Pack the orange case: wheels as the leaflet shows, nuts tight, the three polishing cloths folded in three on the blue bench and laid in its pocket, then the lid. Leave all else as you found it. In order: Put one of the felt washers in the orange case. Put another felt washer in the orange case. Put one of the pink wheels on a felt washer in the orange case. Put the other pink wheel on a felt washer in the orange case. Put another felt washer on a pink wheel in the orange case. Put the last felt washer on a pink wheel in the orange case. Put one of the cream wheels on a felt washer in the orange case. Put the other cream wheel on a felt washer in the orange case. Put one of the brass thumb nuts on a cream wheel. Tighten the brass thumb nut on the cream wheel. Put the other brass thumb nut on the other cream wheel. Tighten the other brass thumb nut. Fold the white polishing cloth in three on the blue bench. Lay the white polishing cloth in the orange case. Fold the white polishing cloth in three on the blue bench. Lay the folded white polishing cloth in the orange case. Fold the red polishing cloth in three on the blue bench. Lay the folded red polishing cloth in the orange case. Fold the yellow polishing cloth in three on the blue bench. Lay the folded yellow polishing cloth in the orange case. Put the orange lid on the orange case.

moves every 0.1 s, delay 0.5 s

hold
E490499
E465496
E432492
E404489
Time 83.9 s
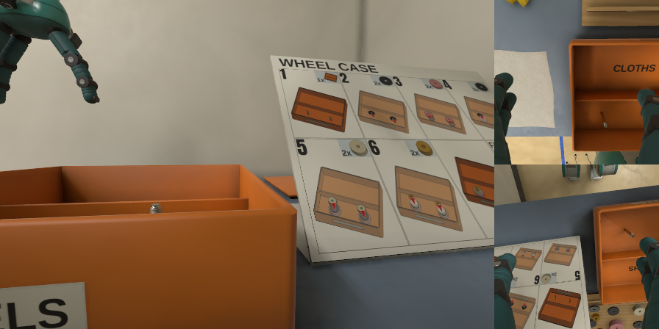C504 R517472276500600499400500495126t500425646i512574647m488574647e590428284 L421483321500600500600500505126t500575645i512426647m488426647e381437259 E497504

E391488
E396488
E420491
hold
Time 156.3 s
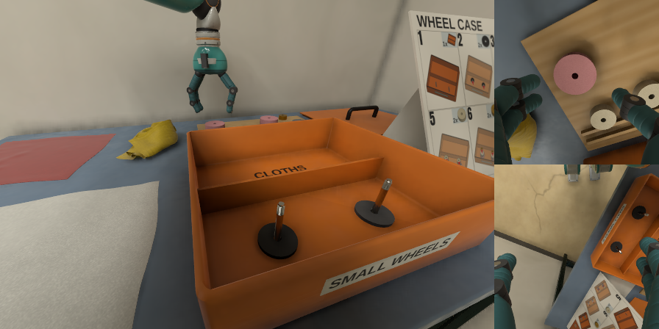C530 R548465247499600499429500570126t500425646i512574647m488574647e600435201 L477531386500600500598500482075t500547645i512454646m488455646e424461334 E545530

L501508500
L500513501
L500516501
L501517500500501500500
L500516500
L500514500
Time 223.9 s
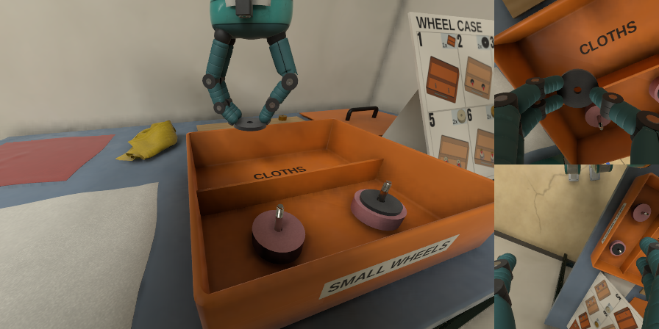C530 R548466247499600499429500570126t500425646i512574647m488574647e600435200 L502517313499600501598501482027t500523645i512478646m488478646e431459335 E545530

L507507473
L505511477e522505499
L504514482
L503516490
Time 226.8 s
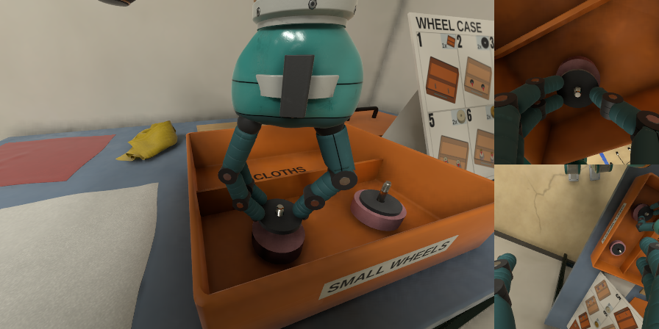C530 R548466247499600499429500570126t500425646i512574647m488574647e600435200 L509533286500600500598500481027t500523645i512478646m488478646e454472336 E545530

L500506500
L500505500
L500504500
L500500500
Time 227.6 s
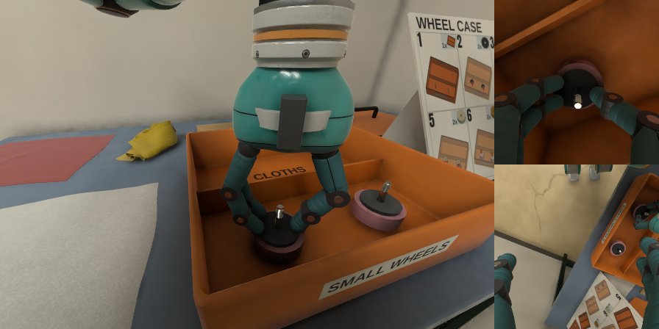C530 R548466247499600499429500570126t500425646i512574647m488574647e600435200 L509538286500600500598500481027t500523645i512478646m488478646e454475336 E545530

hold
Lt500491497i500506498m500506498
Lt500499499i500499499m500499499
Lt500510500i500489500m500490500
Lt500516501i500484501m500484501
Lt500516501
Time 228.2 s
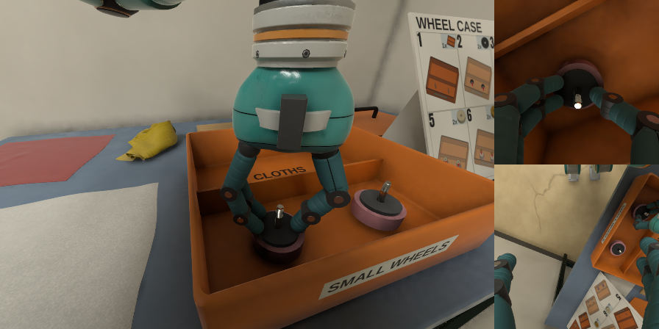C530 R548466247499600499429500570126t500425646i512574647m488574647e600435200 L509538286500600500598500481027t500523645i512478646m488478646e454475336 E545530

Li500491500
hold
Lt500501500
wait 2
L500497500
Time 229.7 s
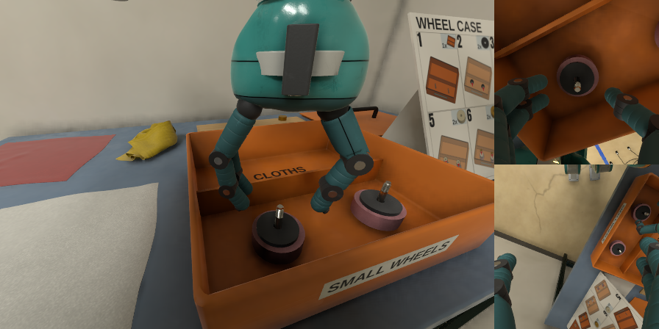C530 R548466247499600499429500570126t500425646i512574647m488574647e600435200 L509529286500600500598500481060t500539645i512462646m488462647e454470336 E545530

L500490501
L499486503
L498483506
L496483512500499500500
L494486518500498500500
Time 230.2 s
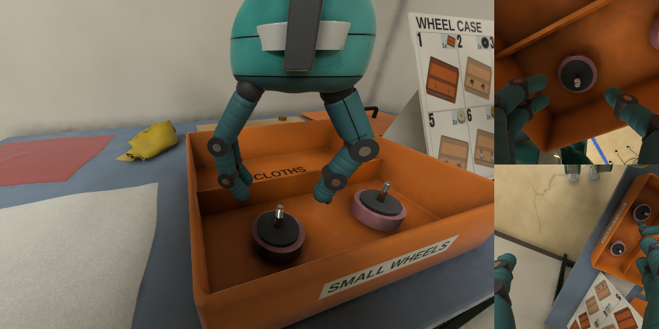C530 R548466247499600499429500570126t500425646i512574647m488574647e600435200 L509527286500600500598500481060t500539645i512462646m488462647e454468336 E545530

L491491529500496500500
L489495538500495500500
L487498541500495500500
L487499542500495501500
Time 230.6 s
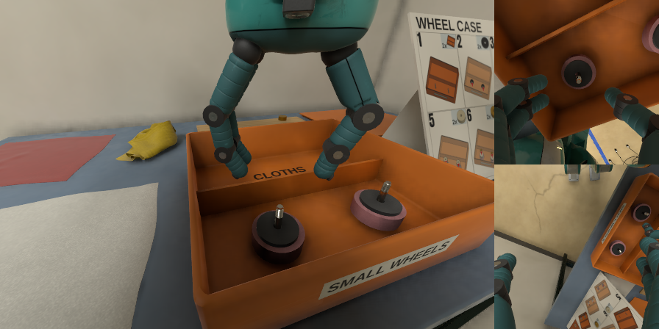C530 R548466247499600499429500570126t500425646i512574647m488574647e600435200 L508519289500600500598500482060t500539645i512462646m488462647e450463337 E545530

L487500542500495501500e471491494
L488499542501495500500
L488499541501495500500
L487499541500495500500
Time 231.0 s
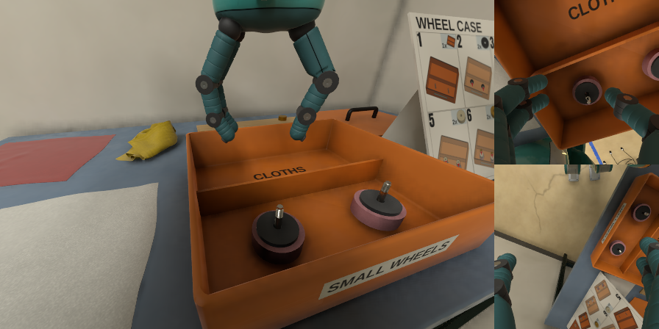C530 R548466247499600499429500570126t500425646i512574647m488574647e600435200 L504517304501600500599499489060t500539645i512462646m488462647e436460336 E545530

L487499542500495500500
L488499542501495500500
L488501541501495500500
L488504539500495500500
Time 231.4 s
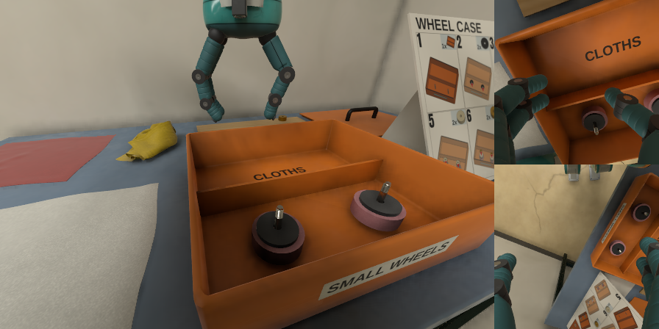C530 R548466247499600499429500570126t500425646i512574647m488574647e600435200 L498517322500600500600500496060t500539645i512462646m488462647e424457333 E545530

L488511536500493500500
L489519533501492500500
L491522528501492500500
L492523523500492500500
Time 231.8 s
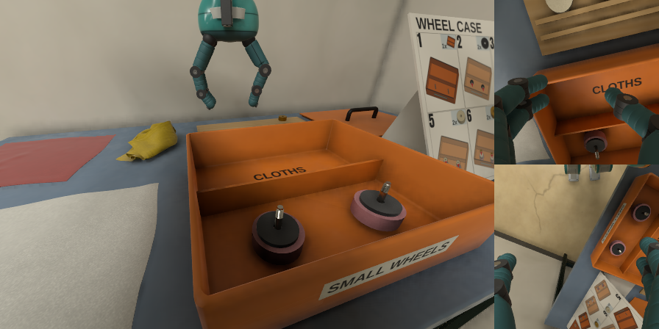C530 R548466247499600499429500570126t500425646i512574647m488574647e600435200 L493516341500600500600500504060t500539645i512462646m488462647e418456331 E545530

L494521518500494500500
L495517515501495500500
L496512511501496500500
L497508508500497500500
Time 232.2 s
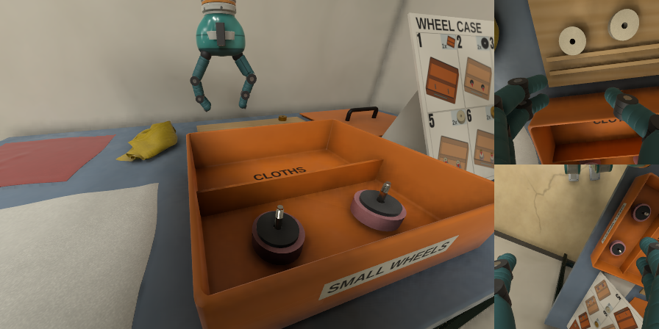C530 R548466247499600499429500570126t500425646i512574647m488574647e600435200 L488524356500600500599500515060t500539645i512462646m488462647e417459331 E545530

L499504504
L500502501
hold
hold
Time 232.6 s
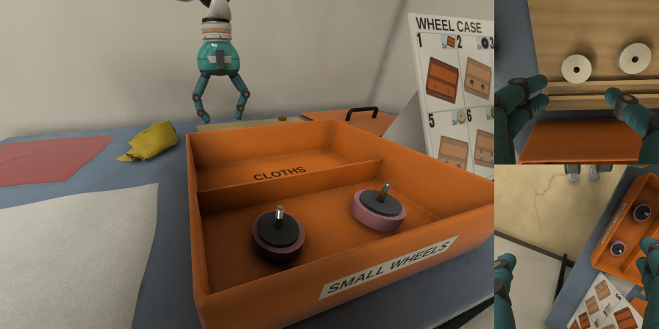C530 R548466247499600499429500570126t500425646i512574647m488574647e600435200 L485531362500600500597500523060t500539645i512462646m488462647e418462332 E545530

hold
L500504500
L501508500
L501513500
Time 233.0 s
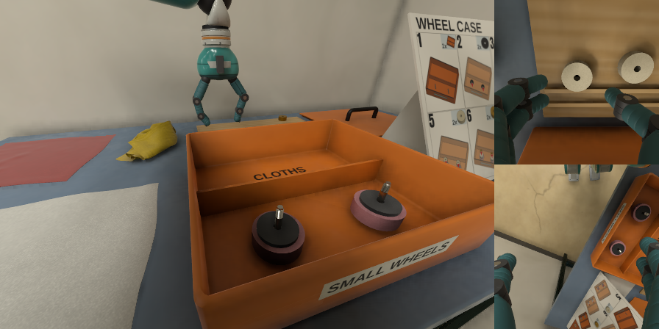C530 R548466247499600499429500570126t500425646i512574647m488574647e600435200 L485532364500600500597500525060t500539645i512462646m488462647e418463332 E545530

L501516500
L500517500
L500517500
L500514500
L500510500e503501501
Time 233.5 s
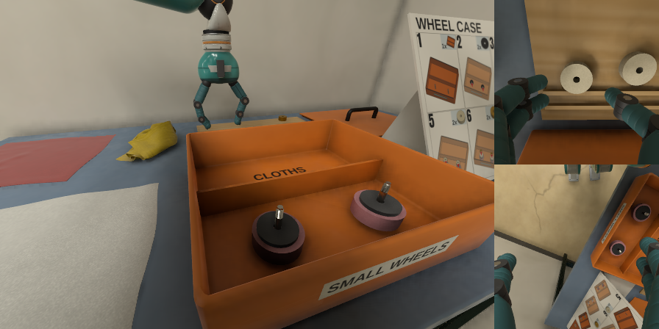C530 R548466247499600499429500570126t500425646i512574647m488574647e600435200 L485536364500600500597500525060t500539645i512462646m488462647e419464332 E545530

L500505500
hold
hold
Lt500496500i500504500m500504500
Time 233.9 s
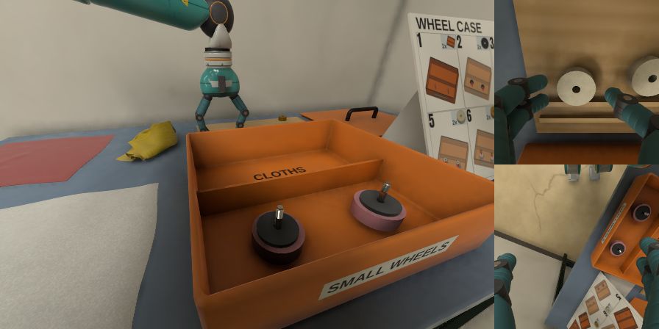C530 R548466247499600499429500570126t500425646i512574647m488574647e600435200 L485543364500600500597500525060t500539645i512462646m488462647e419467333 E545530

Lt500488500i500512500m500512500
L500500500t500488500m500512500
Lt500488500i500512500m500513500
Lt500498500i500501500m500502500
Lt500495498i500503499m500504498
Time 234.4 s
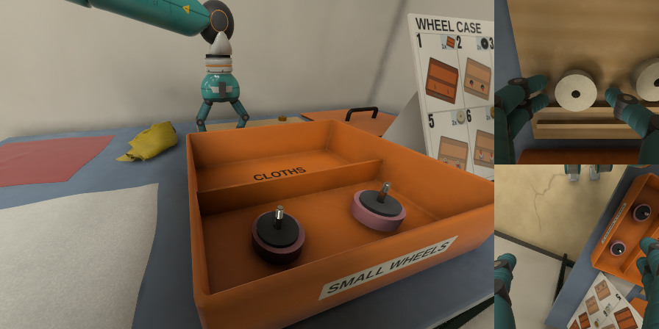C530 R548466247499600499429500570126t500425646i512574647m488574647e600435200 L485544364500600500597500525059t500539645i512462646m488463647e420467333 E545530

Lt500490496i500507498m500507497
Lt500487496i500510498m500510497
hold
Lt500488497i500510498m500510498
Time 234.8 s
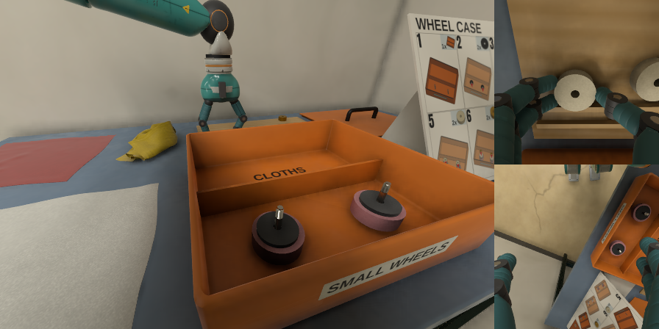C530 R548466247499600499429500570126t500425646i512574647m488574647e600435200 L485544364500600500597500525037t500528646i512473647m488474647e420467333 E545530

hold
hold
L500499500
L500497500
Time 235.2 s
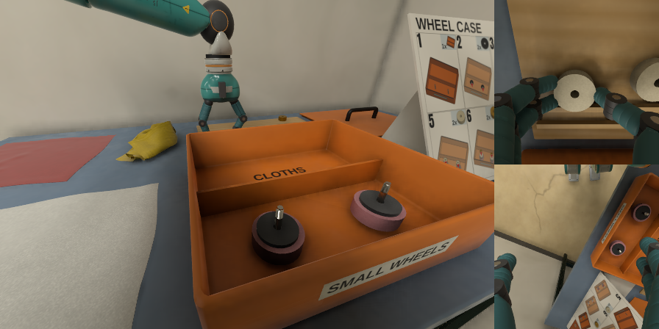C530 R548466247499600499429500570126t500425646i512574647m488574647e600435200 L485544364500600500597500525035t500526645i512473646m488474646e420467333 E545530

L500494500
L500493500
L500492500
L500491500
L500494500
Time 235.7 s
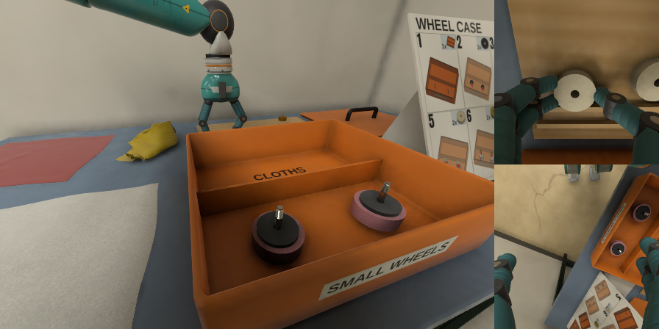C530 R548466247499600499429500570126t500425646i512574647m488574647e600435200 L485544364500600500597500525035t500526645i512473646m488475646e420467333 E545530

hold
hold
L500496500
L500492499
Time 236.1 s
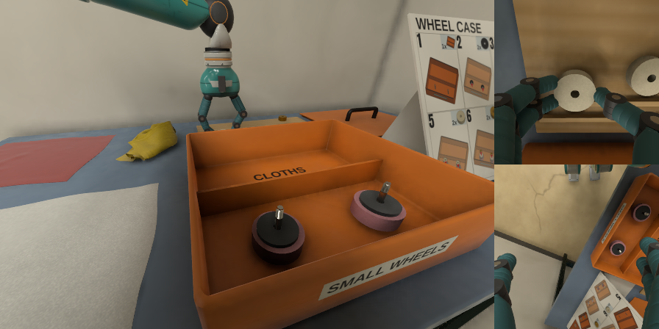C530 R548466247499600499429500570126t500425646i512574647m488574647e600435200 L485540364500600500597500525035t500526645i512473646m488475646e419466332 E545530

L501487498
L501485497
L501482496500501501500
L502479493500502501500
L504475488500504500500
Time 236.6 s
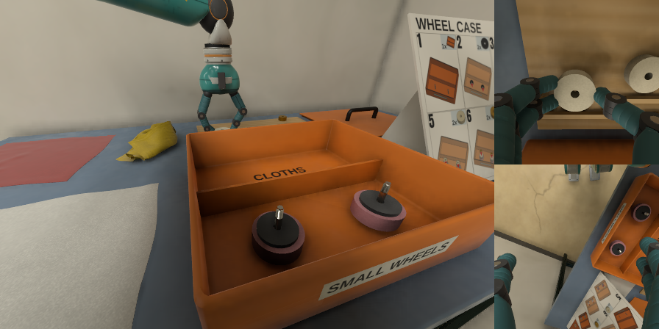C530 R548466247499600499429500570126t500425646i512574647m488574647e600435200 L485539364500600500597500525035t500526645i512473646m488475646e419465332 E545530

L505474484500506500500
L507475480500508500500
L508477476500508500500
L509485470
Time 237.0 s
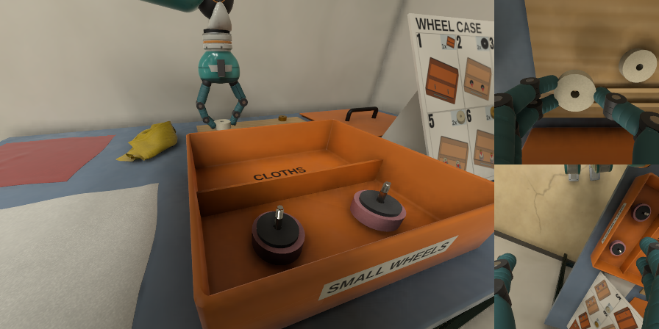C530 R548466247499600499429500570126t500425646i512574647m488574647e600435200 L486532362500600500597500524035t500526645i512473646m488475646e418462332 E545530

L511494466
L512498463
L512499463
L512500463
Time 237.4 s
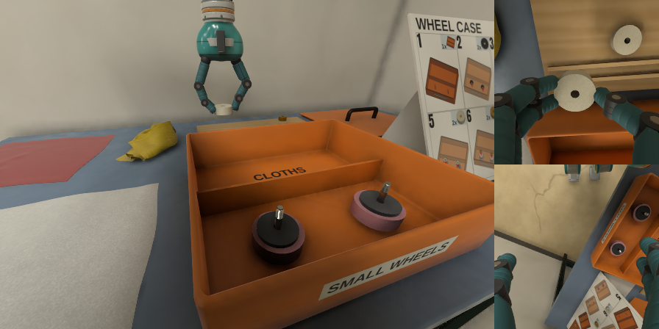C530 R548466247499600499429500570126t500425646i512574647m488574647e600435200 L489521354500600500599500514035t500526645i512473646m488475646e418458331 E545530

L512500462e513500504
L512500463e515501505
L512500463e518502505
L513499462
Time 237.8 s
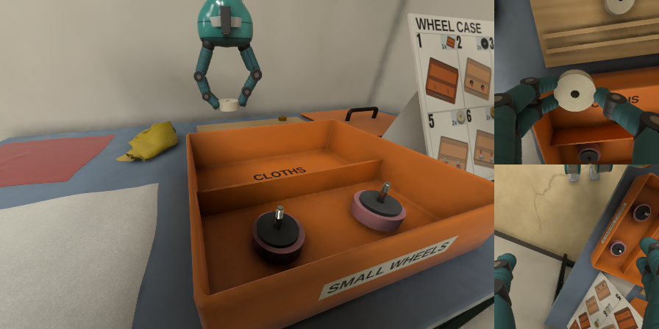C530 R548466247499600499429500570126t500425646i512574647m488574647e600435200 L493518341500600501599500512035t500526645i512473646m488475646e419457331 E545530

L513499463
L512501462
L511500463500501500500
L510501467500505500500
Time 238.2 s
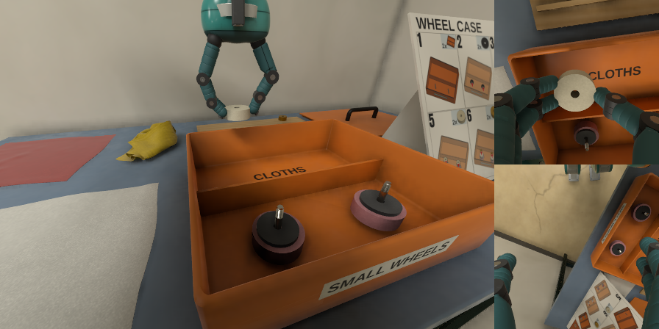C530 R548466247499600499429500570126t500425646i512574647m488574647e600435200 L498517324499600501599501512035t500526645i512473646m488475646e424458333 E545530

L509503471500508500500
L508504475499511500500
L507504476499513500500
L506505479500513500500
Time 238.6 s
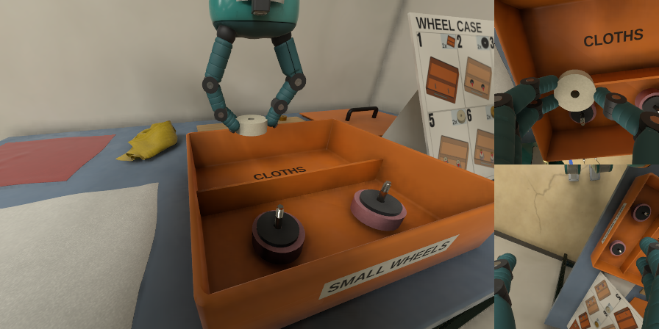C530 R548466247499600499429500570126t500425646i512574647m488574647e600435200 L503517308499600500599501512035t500526645i512473646m488475646e434459336 E545530

L505506482500511500500
L504509487499508499500
L503512491499505499500
L501514496500502500500
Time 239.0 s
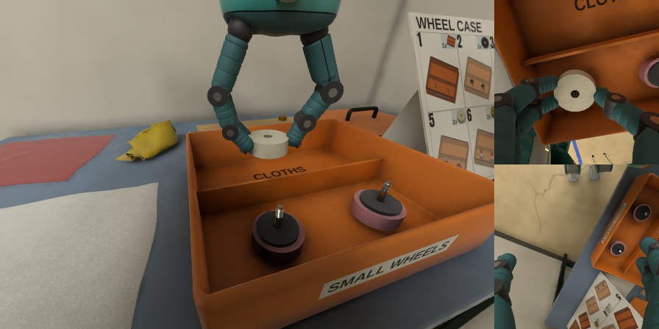C530 R548466247499600499429500570126t500425646i512574647m488574647e600435200 L507518295499600501600501501035t500526645i512473646m488475646e446462337 E545530

L500515499
L500512500e500504500
L500509500
hold
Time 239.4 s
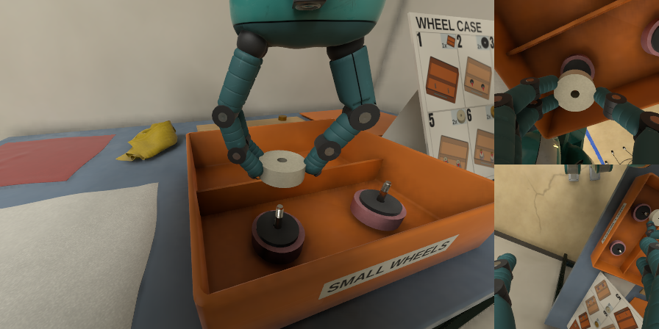C530 R548466247499600499429500570126t500425646i512574647m488574647e600435200 L509521287500600500599500484035t500526645i512473646m488475646e454465336 E545530

hold
L500500500i500511497
hold
hold
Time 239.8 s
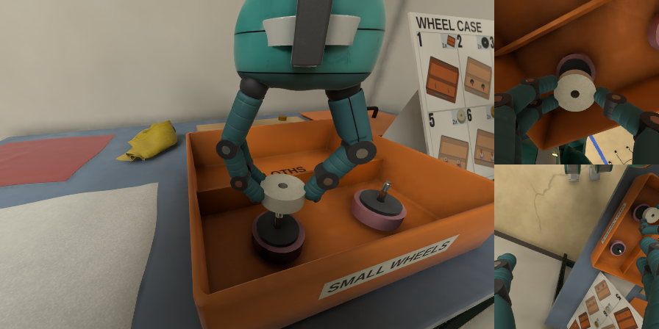C530 R548466247499600499429500570126t500425646i512574647m488574647e600435200 L510527285500600500598501482035t500526645i512473646m488475646e455468336 E545530

hold
L499502500
L499503500
L500503500
L500503500
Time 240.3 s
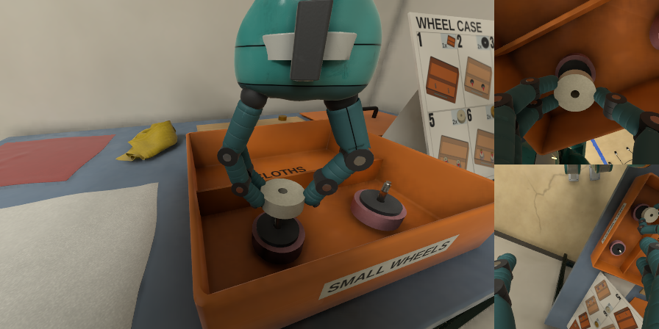C530 R548466247499600499429500570126t500425646i512574647m488574647e600435200 L510528285500600500598500482035t500526645i512474646m488475646e455469336 E545530

L500503500
L500503500
L500503500
L500503500
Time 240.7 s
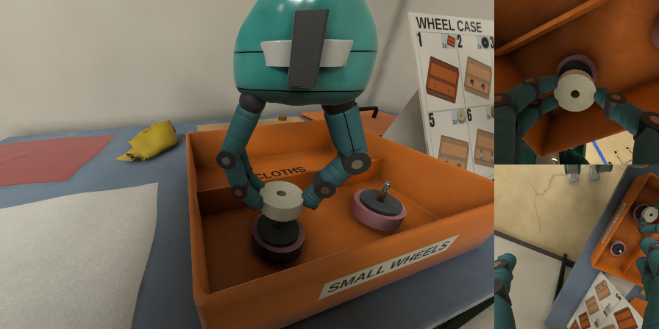C530 R548466247499600499429500570126t500425646i512574647m488574647e600435200 L509529285500600500598500482035t500526645i512474646m488475646e455469336 E545530

L500503500
L500504500
L500505500
L500505500
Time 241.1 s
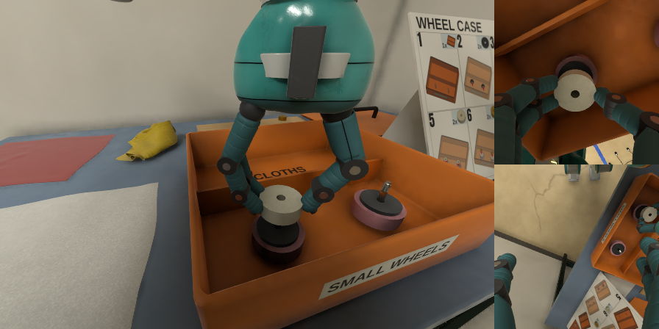C530 R548466247499600499429500570126t500425646i512574647m488574647e600435200 L509531285500600500598500482035t500526645i512474646m488475646e455470336 E545530

L500505500
L500506500
L500506500
L501505500
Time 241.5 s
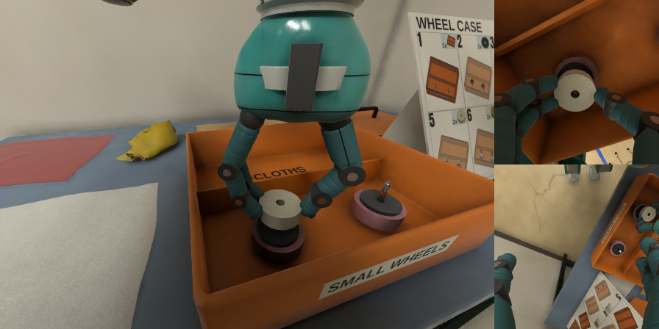C530 R548466247499600499429500570126t500425646i512574647m488574647e600435200 L509533285500600500598500482035t500526645i512474646m488475646e455472336 E545530

L500505500
L500506500
L500506500
L500505500
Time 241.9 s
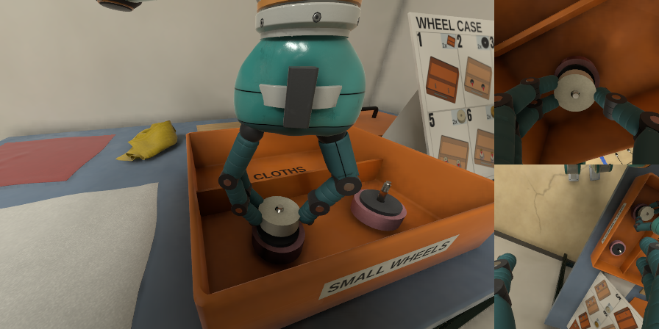C530 R548466247499600499429500570126t500425646i512574647m488574647e600435200 L509535285500600500598500482035t500526645i512474646m488475646e455473336 E545530

L500499500
L500499500
hold
hold
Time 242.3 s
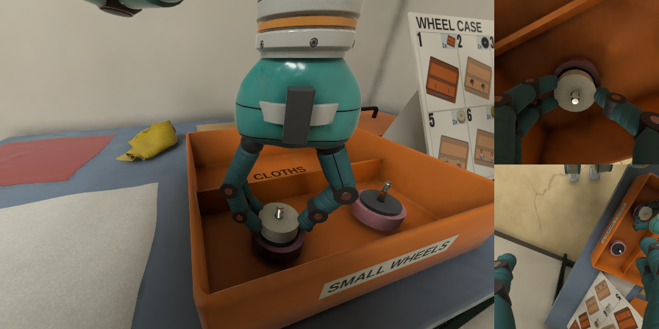C530 R548466247499600499429500570126t500425646i512574647m488574647e600435200 L509537285500600500598500482035t500526645i512474646m488475646e455475336 E545530

hold
hold
Lt500494499i500505499m500504499
Lt500501500i500501500m500501500
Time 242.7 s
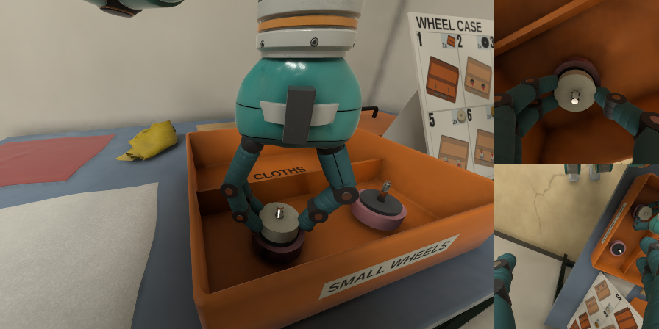C530 R549466247499600499429500570126t500425646i512574647m488574647e600435200 L510537285500600500598500482035t500527645i512474646m488475646e455475336 E545530

Lt500501500i500498500m500498500
Lt500502500i500497500m500497500
Lt500503500i500496500m500496500
Lt500508500i500492500m500491500
Lt500510500i500491500m500490500
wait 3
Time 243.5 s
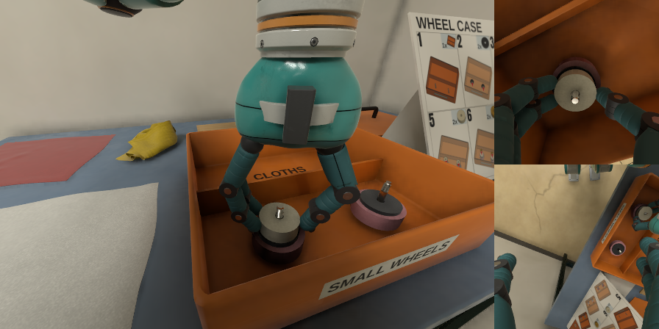C530 R548466247499600499429500570126t500425646i512574647m488574647e600435200 L510537285500600500598500482040t500529645i512471646m488473647e455475336 E545530

hold
hold
L500495500
L500486500
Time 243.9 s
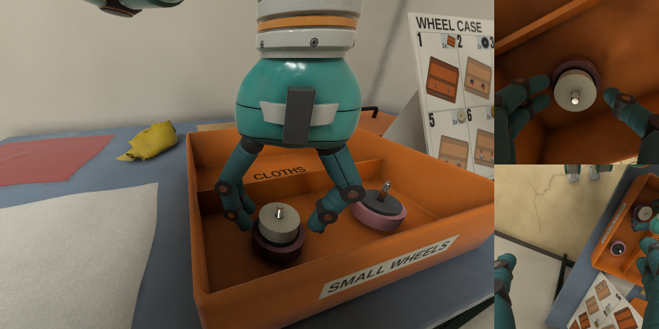C530 R548466247499600499429500570126t500425646i512574647m488574647e600435200 L510537285500600500598500482059t500539645i512462646m488462647e455475336 E545530

L500479500
L500478500
L500483500
L500492500
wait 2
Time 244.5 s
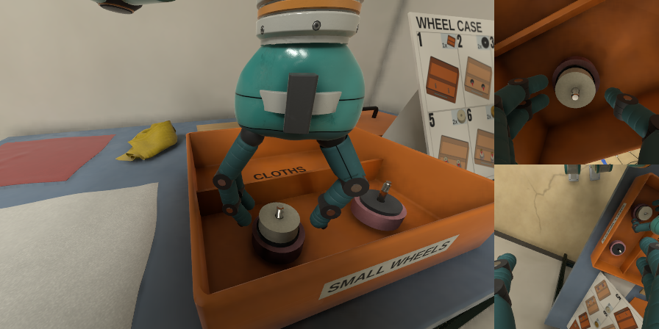C530 R548466247499600499429500570126t500425646i512574647m488574647e600435200 L510533285500600500598500482059t500539645i512462646m488462647e455471336 E545530

L500496500
L499491501
L499486503
L499483505
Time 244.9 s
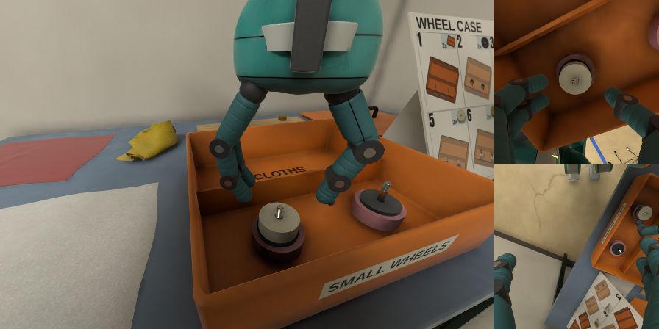C530 R548466247499600499429500570126t500425646i512574647m488574647e600435200 L510527285500600500598500482060t500539645i512462646m488462647e455469336 E545530

L499483510
L499486517
L498490527500498500500
L497495535500497500500
